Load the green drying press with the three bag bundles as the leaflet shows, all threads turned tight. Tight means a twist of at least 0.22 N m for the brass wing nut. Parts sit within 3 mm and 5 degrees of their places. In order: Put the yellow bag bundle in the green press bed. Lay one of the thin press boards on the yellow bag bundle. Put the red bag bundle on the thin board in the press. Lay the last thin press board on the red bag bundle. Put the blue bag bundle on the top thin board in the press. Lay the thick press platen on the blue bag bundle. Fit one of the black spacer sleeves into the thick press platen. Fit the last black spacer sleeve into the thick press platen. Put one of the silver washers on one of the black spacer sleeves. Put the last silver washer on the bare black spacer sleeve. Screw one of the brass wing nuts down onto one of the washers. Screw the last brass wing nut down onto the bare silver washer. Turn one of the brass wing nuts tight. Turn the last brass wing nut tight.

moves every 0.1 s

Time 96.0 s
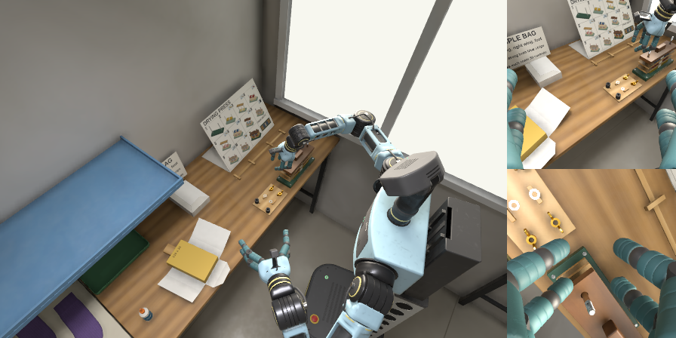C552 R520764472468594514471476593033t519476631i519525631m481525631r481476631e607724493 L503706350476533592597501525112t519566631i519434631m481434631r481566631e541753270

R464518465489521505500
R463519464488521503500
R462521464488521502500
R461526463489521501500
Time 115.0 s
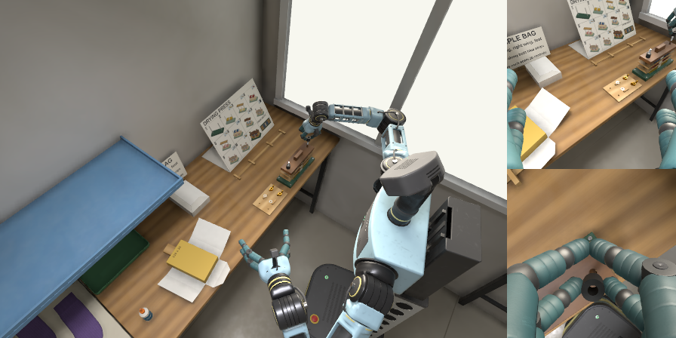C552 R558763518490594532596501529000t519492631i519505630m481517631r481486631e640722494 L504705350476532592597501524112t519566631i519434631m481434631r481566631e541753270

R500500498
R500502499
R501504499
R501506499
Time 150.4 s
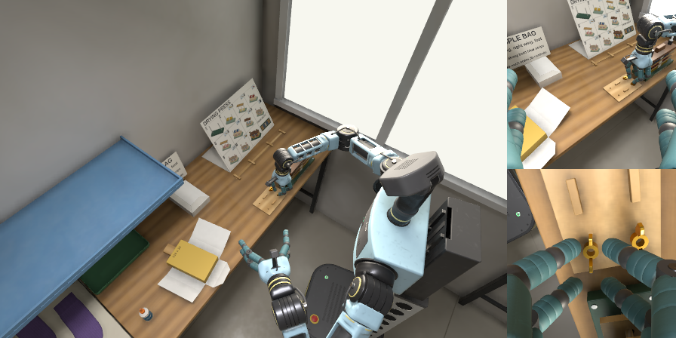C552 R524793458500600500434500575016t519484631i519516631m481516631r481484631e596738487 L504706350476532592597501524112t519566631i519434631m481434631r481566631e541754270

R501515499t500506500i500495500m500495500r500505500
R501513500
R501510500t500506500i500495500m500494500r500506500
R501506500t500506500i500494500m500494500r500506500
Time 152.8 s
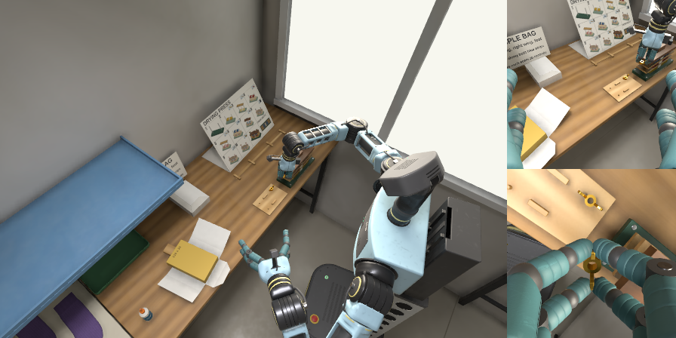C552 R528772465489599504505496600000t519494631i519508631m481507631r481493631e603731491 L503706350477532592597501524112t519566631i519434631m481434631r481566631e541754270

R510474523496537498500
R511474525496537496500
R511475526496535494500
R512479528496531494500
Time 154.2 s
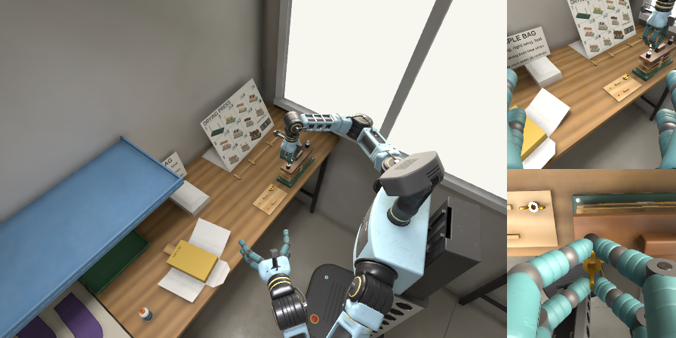C552 R534764480500600500562500579000t519494631i519508631m481507631r481493631e607727493 L504705350476532592597501524112t519566631i519434631m481434631r481566631e541754270

R501502499
R501504499
R501505500
R501506500
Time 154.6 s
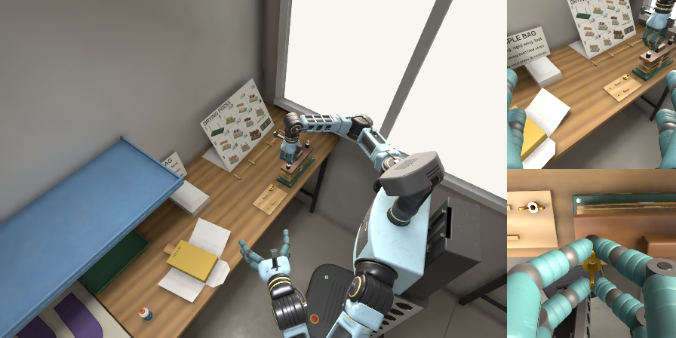C552 R534765480500600500562500579000t519494631i519508631m481507631r481493631e607728493 L504706350476532592597501524112t519566631i519434631m481434631r481566631e541754270

R501506500
R501505500
R501505500
R501505500
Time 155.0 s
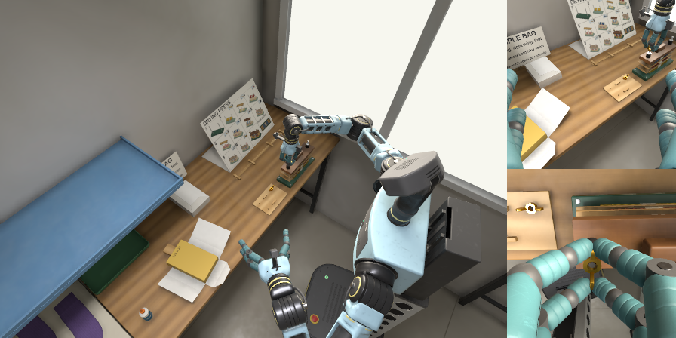C552 R534767480500600500562500579000t519494631i519508631m481507631r481493631e607728493 L504705350476532592597501524112t519566631i519434631m481434631r481566631e541754270

R501506499
R501506499
Rt500511495i500481490m500482490
R501502500
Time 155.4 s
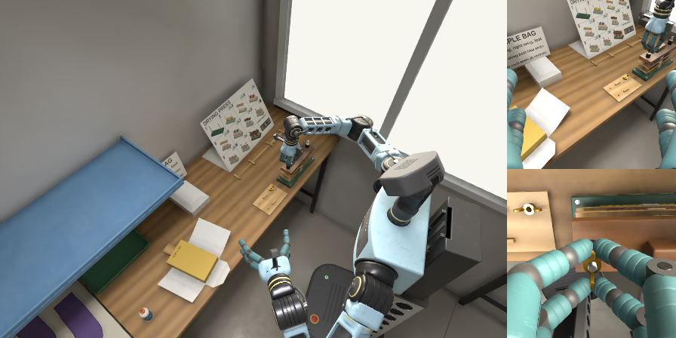C552 R534769480500600500562500579000t519494631i519508631m481507631r481493631e608729493 L504705350476532592597501524112t519566631i519434631m481434631r481566631e541754270

hold
hold
R501501500500523500500
R501501500500546500500
R501501500500563500500
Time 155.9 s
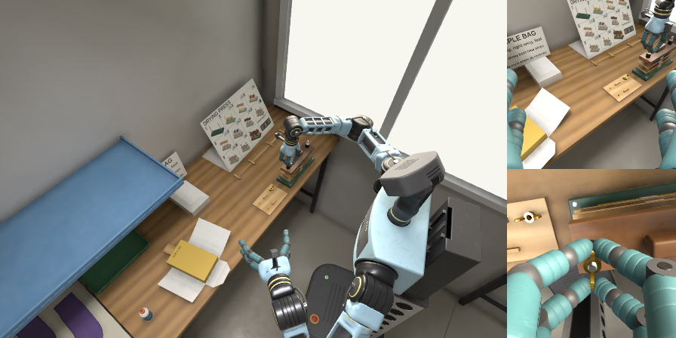C552 R534769480500600500577500564000t519494631i519508631m481507631r481493630e608729493 L504706350476532592597501524112t519566631i519434631m481434631r481566631e541754270

R500501500500565500500t500508496i500485493m500486493r500513494
R500501500500547500500t500503499i500495498m500495498r500505498
R500501499500526500500t500499500i500501500m500501500r500499500
Rt500497500i500503500m500503500r500497500
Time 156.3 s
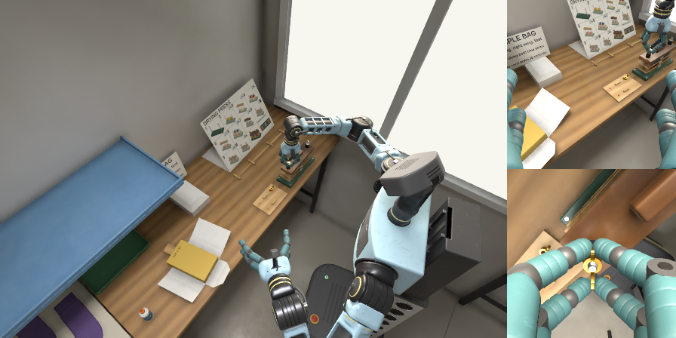C552 R534769480500600500599500510000t519493631i519509631m481509631r481493631e608730493 L504705350476532592597501524112t519566631i519434631m481434631r481566631e541754270

Rt500495500i500505500m500504500r500495500
R501500500t500492500i500507500m500505499r500493500
Rt500494500m500505499r500495500
Rt500497500i500502500m500503500
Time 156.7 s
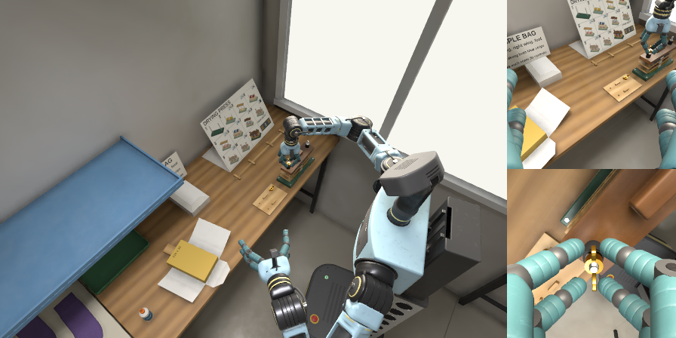C552 R534769480500600500600500508013t519486631i519515631m481514631r481487631e608730493 L503706350476532592597501524112t519566631i519434631m481434631r481566631e541754270

R501498500i500499500m500501500
R501494500501499500500
R501488499503497501500t500505500i500495500m500496500r500504500
R502485500507493504500i500495500
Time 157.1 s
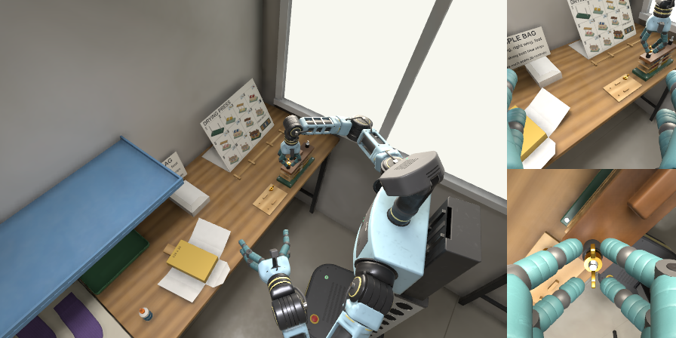C552 R534768480500600501600500509012t519486631i519514631m481515631r481486631e607729493 L504706350476532592597501524112t519566631i519434631m481434631r481566631e541754270

R503485500510488507500t500505500i500495500m500496500
R505488502513485508500t500505500i500495500m500496500r500504500
R506491503515484508500t500505500i500495500m500496500r500504500
R507494503516484507500t500505500i500495500m500496500r500504500
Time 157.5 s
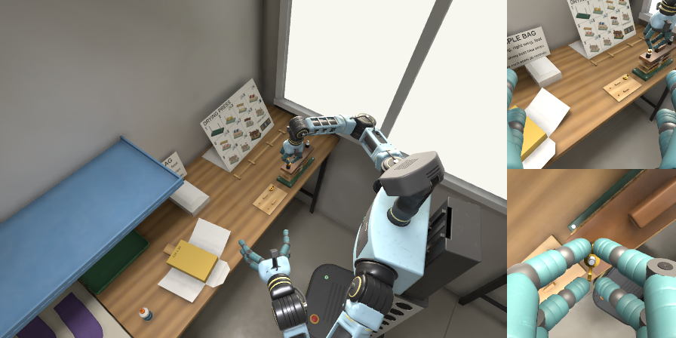C552 R534763481490598514597506525000t519493631i519508631m481510631r481491631e611728494 L504705350476532592597501524112t519566631i519434631m481434631r481566631e541754270

R507497503517485506500i500496500m500496500r500504500
R507498502517485506500m500496501
R507500502517485505500t500503499i500495498m500498499r500502499
R507503502517485505500t500505498i500493497m500495498r500505498
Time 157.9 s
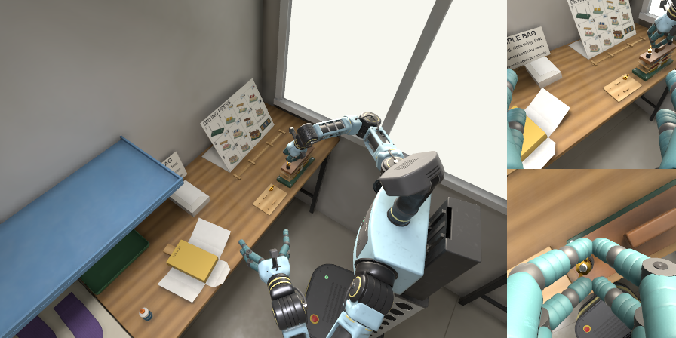C552 R536762482479593531590506543000t519494632i519507632m481507632r481493631e617727495 L504706350477532592597501524112t519566631i519434631m481434631r481566631e541754270

R506506501517486504500i500492497
R505510500513489503500
R503513499509493501500
R502510499i500493497
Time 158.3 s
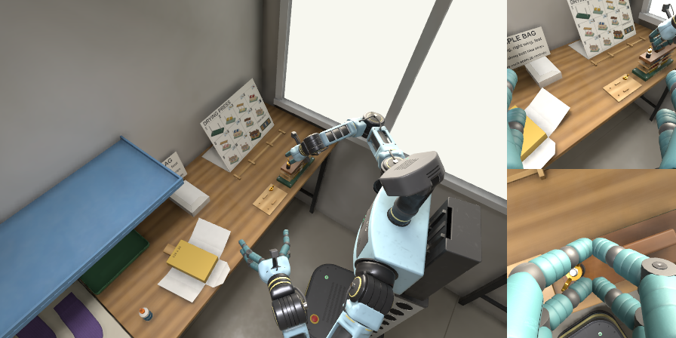C552 R538765482471586543583501556000t519495632i519507632m481507631r481494631e620728495 L504705350476532592597501524112t519566631i519434631m481434631r481566631e541753270

Rt500504498
Ri500494497
hold
hold
R496499491500500501500t500503498
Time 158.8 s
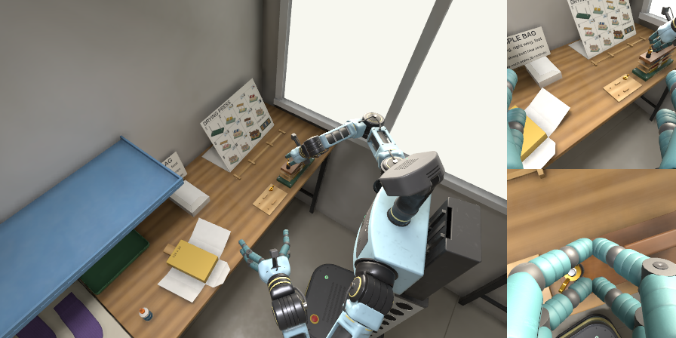C552 R538767482471585544582499557000t519495631i519507632m481507631r481494631e621728495 L504705350476532592597501524112t519566631i519434631m481434631r481566631e541753270

R490499483i500494497
R481499481
R475499486m500496498e471502496
R473500498i500495498r500502499
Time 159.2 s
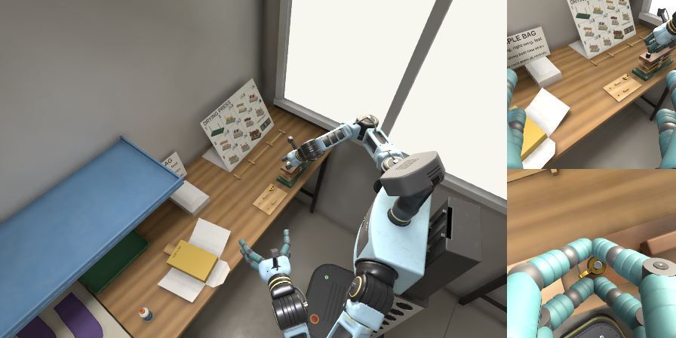C552 R532767477470585544582500557000t519494631i519507631m481508631r481495630e613729494 L504705350476532592597501524112t519566631i519434631m481434631r481566631e541753270

R476500511t500503499
R487500522
R499499528
R513500528i500496497
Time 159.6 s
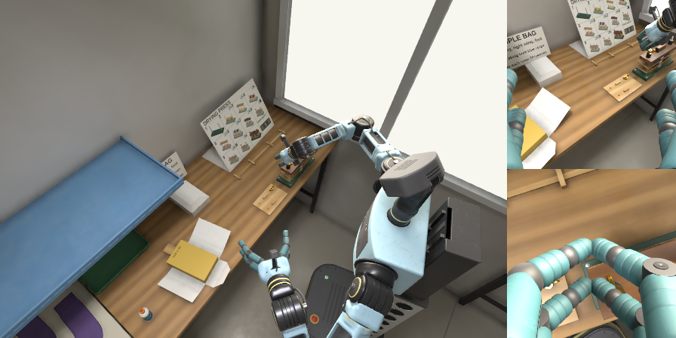C552 R526766482470585544582500557000t519494631i519507631m481505630r481493631e610729494 L503706349476532592597501525112t519566631i519434631m481434631r481566631e541753270

R523500523t500503498m500498499r500504498
R530501514i500496498
R532502503m500501500
R527501489t500502499
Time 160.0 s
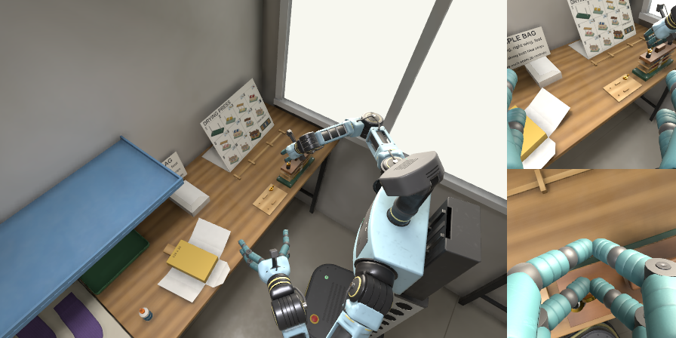C552 R534767488470585544582500557000t519494630i519507631m481505630r481492631e621728495 L503706350477532592597501524112t519566631i519434631m481434631r481566631e541754270

R517500477
R503500472
R491501472t500502499i500496498
R479501478m500497499
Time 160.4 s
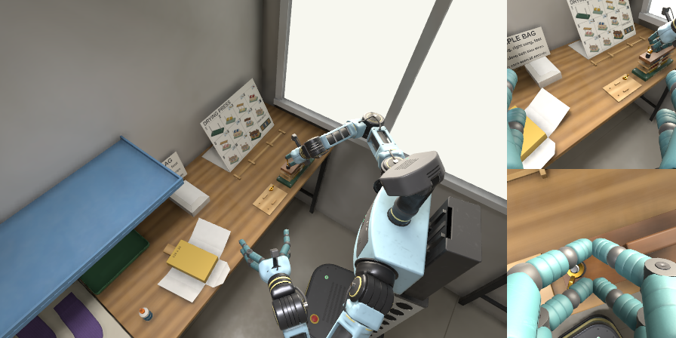C552 R537767480470585544583500557000t519494630i519507631m481508630r481495630e619728495 L504705350476532592597501524112t519566631i519434631m481434631r481566631e541754270

R472500486r500502499
R471500499t500502499
R476500511
R488500522
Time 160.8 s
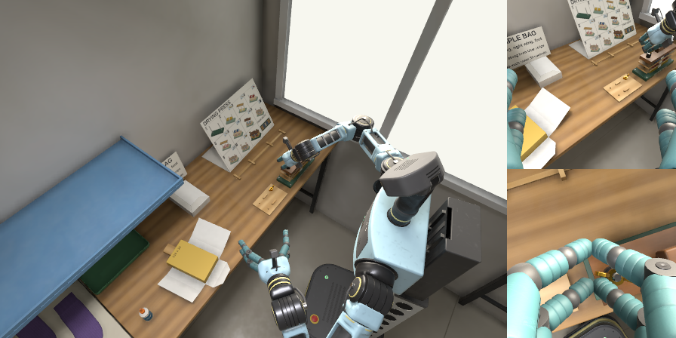C552 R528767478470585544582500557000t519494630i519507630m481508630r481495630e609730493 L503706350476532592597501525112t519566631i519434631m481434631r481566631e541753270

R500500527
R514500528
R523500523
R530501514m500501500r500504498
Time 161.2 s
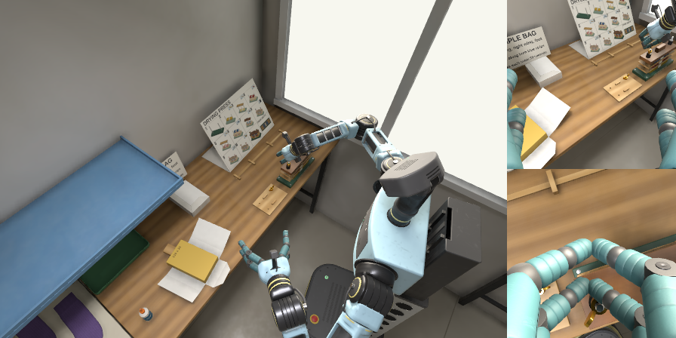C552 R529766486470585544582500557000t519494630i519507630m481504629r481492631e615729495 L503706349476532592597501524112t519566631i519434631m481434631r481566631e541754270

R532502502
R526501488
R516500476
R503500472m500498500r500506498
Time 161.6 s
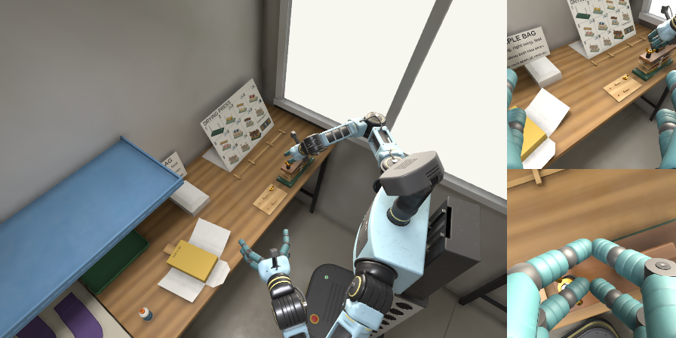C552 R537767485469584544583501556000t519494630i519507630m481506629r481492630e622728495 L503705350477532592597501524112t519566631i519434631m481434631r481566631e541754270

R490501472e474502498
R479501478m500497499e467503496
R472500487
R472500500t500501499i500497498
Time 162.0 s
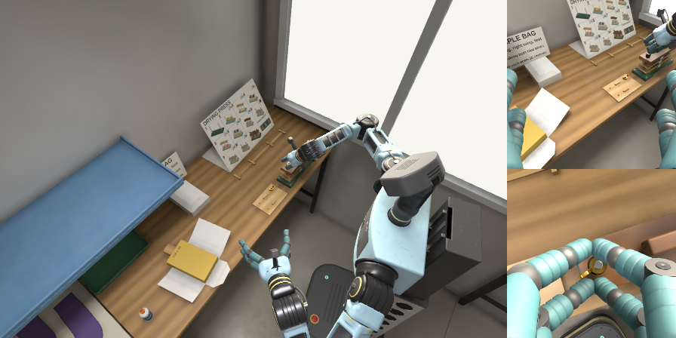C552 R532767477470585544582500557000t519494630i519507630m481508631r481496629e613729494 L504705350476532592597501524112t519566631i519434631m481434631r481566631e541753270

R476500512
R488499522
R501500528i500497499
R515500528
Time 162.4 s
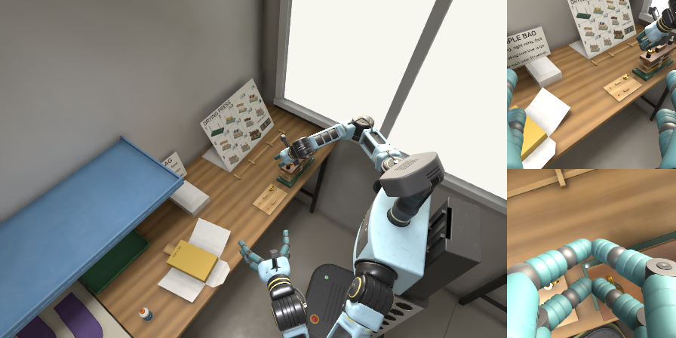C552 R526767482470585544582500557000t519493630i519507630m481506629r481493630e610729494 L503706349476532592597501525112t519566631i519434631m481434631r481566631e541753270

R524501523
R530501513
R532502501m500502501r500505498
R525501487t500502500
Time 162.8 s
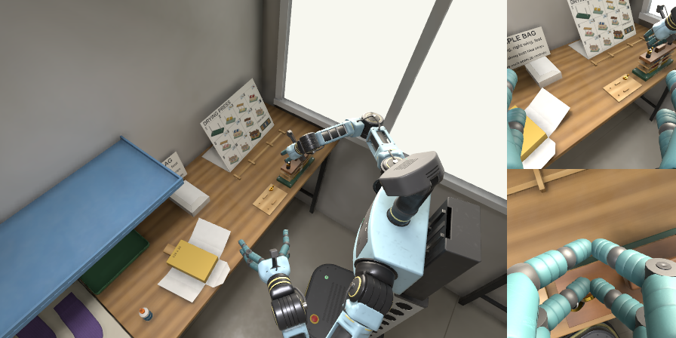C552 R535767488470585544582500557000t519493630i519507630m481506629r481491631e621728495 L503706350477532592597501524112t519566631i519434631m481434631r481566631e541754270

R515500476m500499500
R502500471
R490501472t500502499
R478501480m500497499
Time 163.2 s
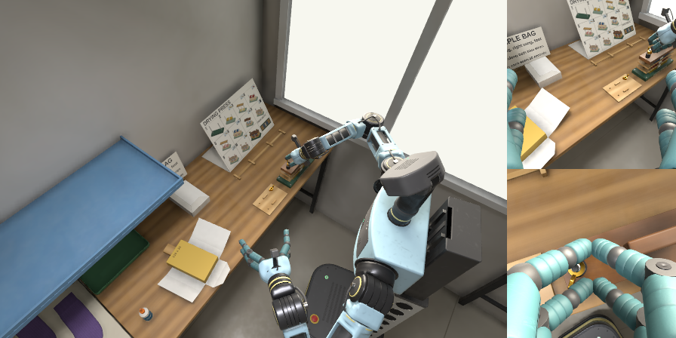C552 R537767480470585544582500557000t519494631i519507630m481508631r481495630e619728495 L504705350476532592597501524112t519566631i519434631m481434631r481566631e541754270

R473500489t500502499
R480500496
R490499498m500497498
hold
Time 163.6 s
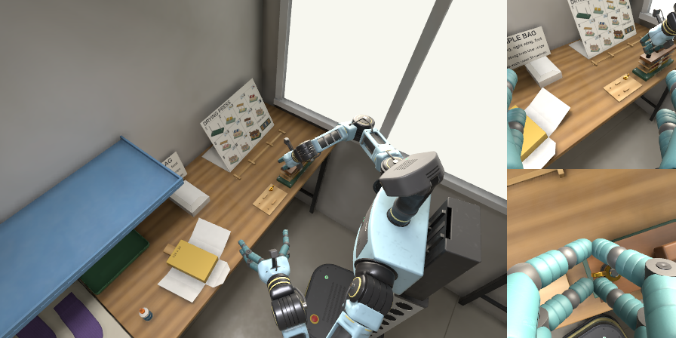C552 R530768477470585544582500557000t519494630i519507630m481508631r481495630e610730494 L503706350476532592597501524112t519566631i519434631m481434631r481566631e541753270

Rm500496498
Ri500496499
hold
R501497500
R500491500
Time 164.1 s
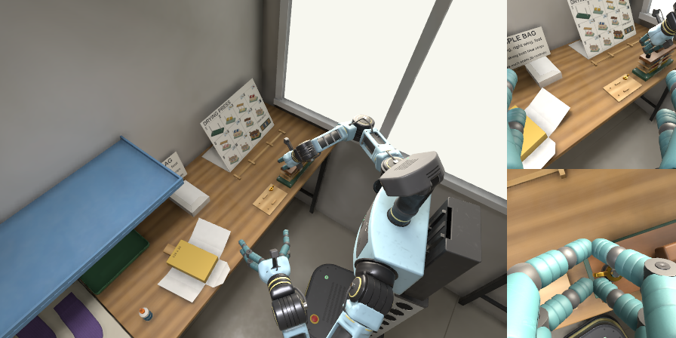C552 R529767477470585544582500557000t519494630i519507631m481508630r481494630e610730494 L504706350476532592597501524112t519566631i519434631m481434631r481566631e541753270

R495486496499495498500t500501499i500498498m500497499r500501499
R488484490499487492500t500495500i500504499m500502500r500496500
R481487485498478487500t500489501i500510501m500508501r500490501
R479492483498472485500t500488501i500512501m500509501r500489501
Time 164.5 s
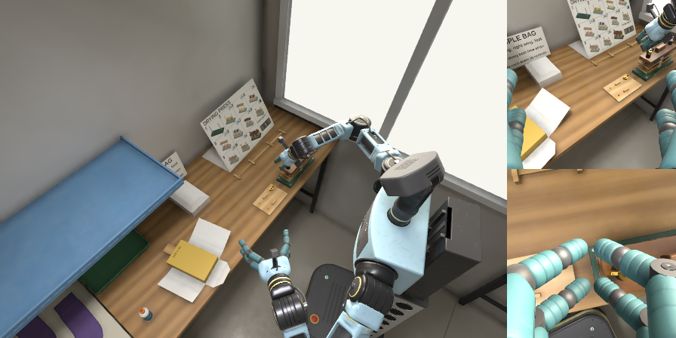C552 R525762474472588537572493569009t519487631i519512630m481511631r481489630e606728493 L504705350476532592597501525112t519566631i519434631m481434631r481566631e541753270

R480498483498469485500t500492501i500509501
R483504485499467486500t500497500i500504500
R485510487500466486500r500499500
R488514490501465487500t500501500
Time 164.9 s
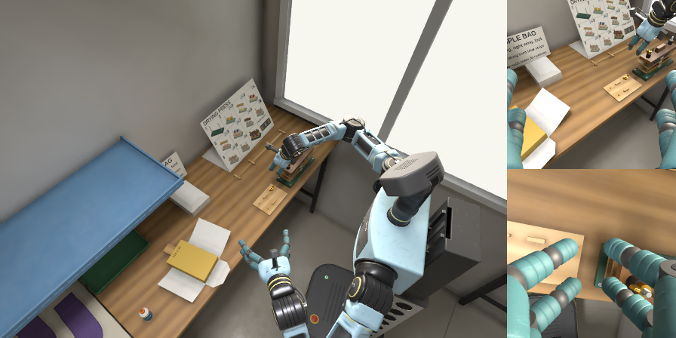C552 R519764468476593526538484591020t519482631i519518631m481517631r481483631e599727490 L504705350476532592597501525112t519566631i519434631m481434631r481566631e541754270

R490517492501465488500i500499500
R493518494501464488500
R495520495500464489500t500501500
R496521496500464489500m500499500
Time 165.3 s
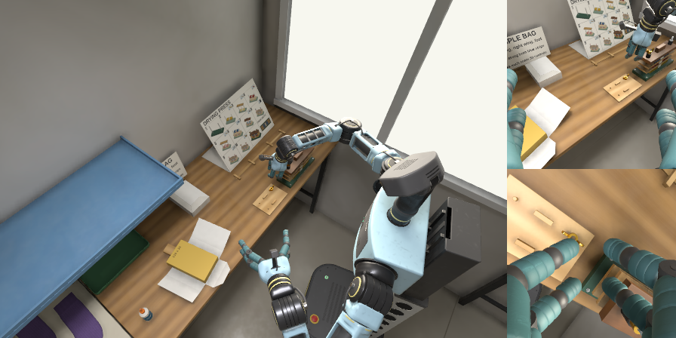C552 R516771466481596518495481598018t519483631i519517631m481517631r481483631e595728489 L503706350476532592597501525112t519566631i519434631m481434631r481566631e541754270

R497521497500464490500t500501500i500499500
R498522498499464489500
R499523499498464489500
R499524500497464489500
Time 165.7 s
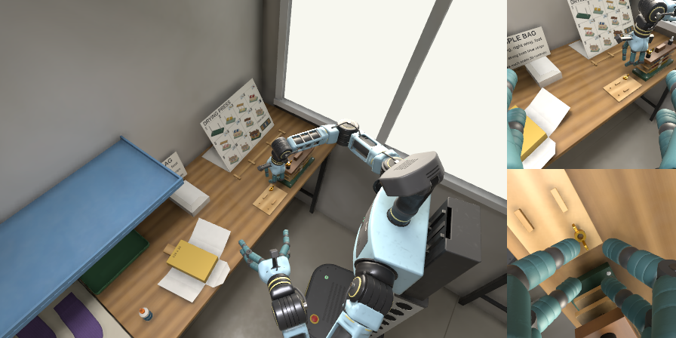C552 R515779465488599510452486587016t519484631i519516631m481516631r481483631e593730487 L503706350476532592597501524112t519566631i519434631m481434631r481566631e541754270

R499527500496465489500
R500530501494466489500
R500530500494472491500
R501526500496482494500
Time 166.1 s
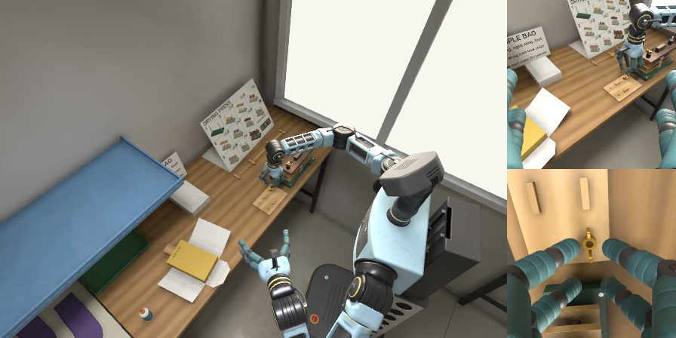C552 R514789465498600501423498564016t519484631i519516631m481516631r481483631e590733485 L503706350476532592597501525112t519566631i519434631m481434631r481566631e541754270

R501518500
hold
hold
R501501500
